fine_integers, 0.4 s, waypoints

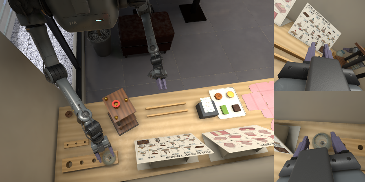R 698 -21 176, 69 19 -70, 26 -97 0, 68. L 341 382 251, 99 2 -13, 7 -89 45, 26. Base. Camera 763 146 1164, -42 7 -90, 15 99 0
69764,-2067,17585,-27850,-3704,-11601,6791,34117,38228,25058,20990,5167,18505,2597,0,0,0

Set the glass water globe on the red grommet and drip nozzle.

69770,-2074,14565,-27843,-3700,-11605,6791,34111,38250,25064,20995,5164,18505,2597,-8,21,0
